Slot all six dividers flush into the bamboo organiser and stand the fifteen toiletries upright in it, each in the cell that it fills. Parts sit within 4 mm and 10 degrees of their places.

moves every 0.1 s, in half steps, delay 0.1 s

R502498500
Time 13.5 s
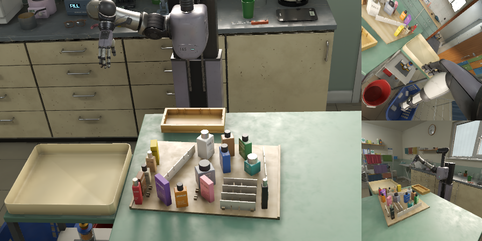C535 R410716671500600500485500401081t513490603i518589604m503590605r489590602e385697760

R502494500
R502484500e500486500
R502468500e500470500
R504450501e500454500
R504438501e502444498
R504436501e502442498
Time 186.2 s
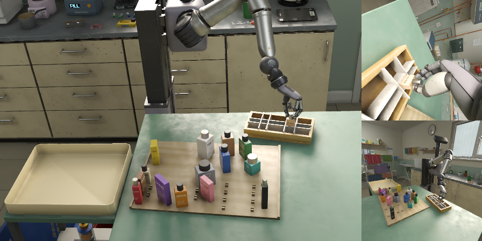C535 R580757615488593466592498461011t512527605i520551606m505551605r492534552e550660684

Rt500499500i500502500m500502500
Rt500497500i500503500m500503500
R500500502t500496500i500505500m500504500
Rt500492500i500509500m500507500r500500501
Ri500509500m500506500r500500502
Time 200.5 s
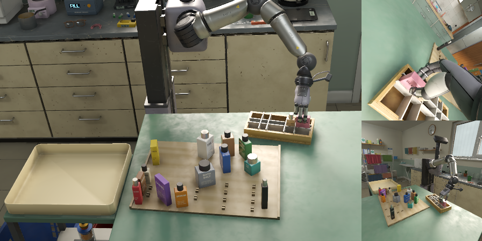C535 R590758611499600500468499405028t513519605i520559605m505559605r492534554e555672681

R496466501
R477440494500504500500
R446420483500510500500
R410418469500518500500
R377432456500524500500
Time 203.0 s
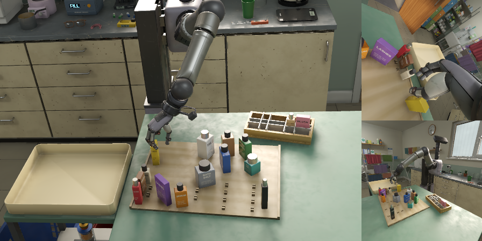C535 R460742561500600500407501464028t513519605i520559605m505559605r492534555e509657627

R442542481498512500500
hold
R492508499
hold
R502498502
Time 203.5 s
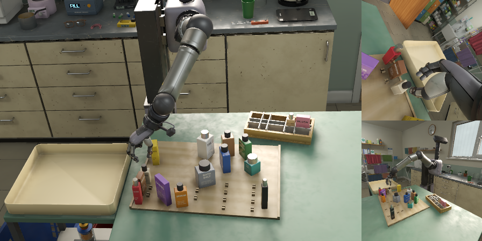C535 R446749556501600500404501473028t513519605i520559605m505559605r492534555e501666620

hold
hold
hold
R504498503
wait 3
R502520502t500501500i499499500m500499500
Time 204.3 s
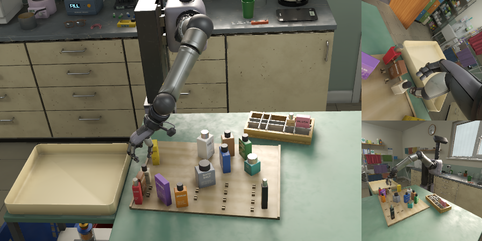C535 R447749556500600500404500473028t513519605i520559605m505559605r492534555e501666620

R502542502
R502558502
R502556502
R500538502
hold
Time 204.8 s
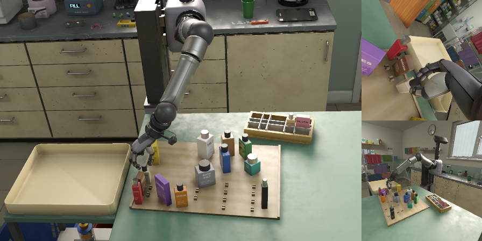C535 R447758556500600500404500473026t513520605i519558605m505559605r492534555e501671617

hold
hold
hold
Rt500507500i500495500m500495500
hold
R502498502t500506500i500495500m500495500
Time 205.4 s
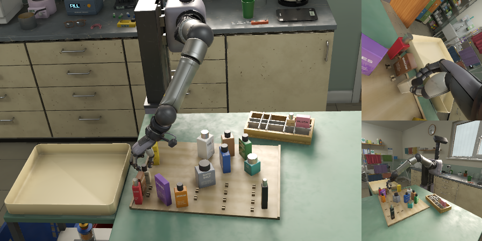C535 R447760556500600500404500473020t513523605i520556606m505556605r492534555e501672617

Rt500506500i500494500m500495500
Rt500506500i500494500m500495500
Rt500503499i500498499m500499499
Rt500507497i500498498m500498498r500500499
Ri500498499r500500498
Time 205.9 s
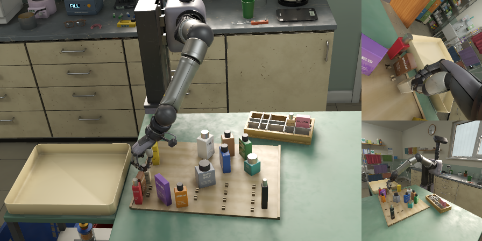C535 R447759556500600500404500473013t513527606i520552606m505552606r492534555e501672617

Rm500498499r500500497
hold
Rt501505499i499497499m500497499r500501498
hold
hold
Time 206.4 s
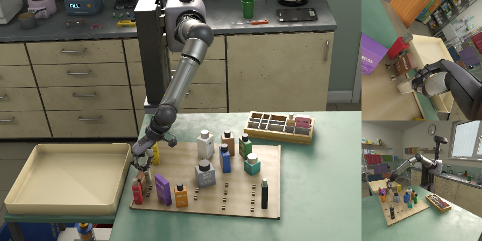C535 R447760556500600500404500473012t513528605i520552606m505553605r492534552e501672617

hold
R502486502
R504466503
R511432506500500502500
R522396512
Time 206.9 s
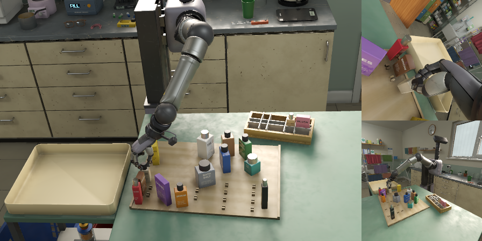C535 R447757556500600500404500473012t513527605i520552605m505552605r492535551e501671617

R547374522500502500500
R578372533500506500500
R608392544500508500500e569430572
R633420552502508500500
R647450558502508500500
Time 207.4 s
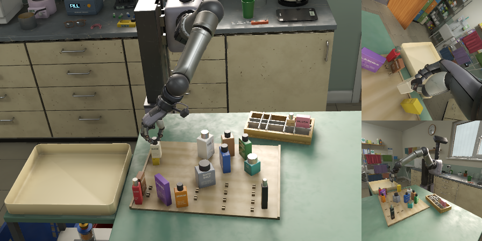C535 R461733561500600499403500476012t513527605i520551605m505552605r492535551e511656628

R654472561502510500500
R658488564500510500500
R659496566500510500500
R659500566500510500500
R660502564502510498500e562512569
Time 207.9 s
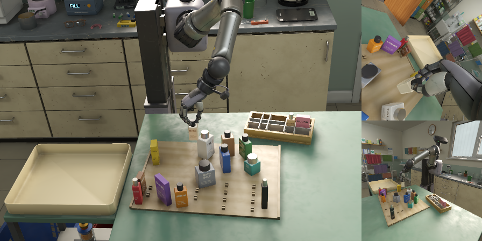C535 R494728574499600499402499482012t513527605i520551605m505552605r492535551e530652645

R658502564502510498500e553514563
R658502564502510498500e547518558
R658500564500510500500e546524556
R658500564500510500500
R658502564500510500500
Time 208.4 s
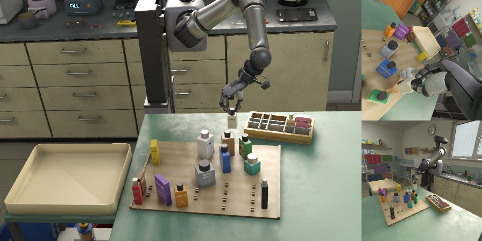C535 R527728587499600500401499489012t513527605i520551605m505552605r492535551e542655660

R658504564500510498500
R656512564502510498500
R654524563502510498500
R644546560500510498500
R629572553500508498500
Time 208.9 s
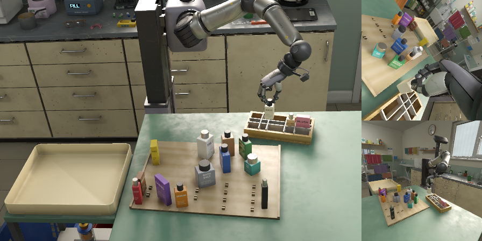C535 R561731601499600500400499497012t513528605i520551605m505552605r492535551e550664667

R599588540500506498500
R561588526
R528570513
R509540506500502498500
hold
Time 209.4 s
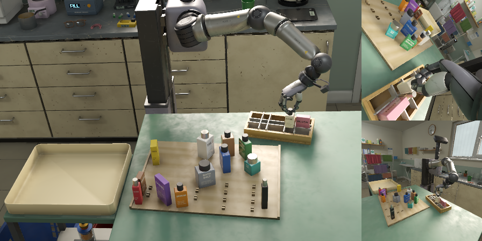C535 R578747607499600500400499500012t513528605i520551605m505552605r492535551e556680664

hold
hold
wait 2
R496496501
R494496501
hold
